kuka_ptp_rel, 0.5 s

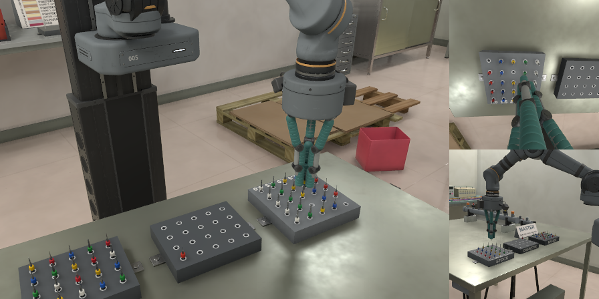R joints 10 -23 56 74 -15 58 -41, 661 76 97, 0 0 -100, 61 -79 0, 6. Torso joints 795. Camera 1087 -406 484, -73 51 -46, 58 81 -1

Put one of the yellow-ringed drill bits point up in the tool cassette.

PTP_REL {A1 10.62, A2 -0.30, A3 -2.40, A4 4.07, A5 0.50, A6 -1.95, A7 -9.67}
GRIP(0.0)
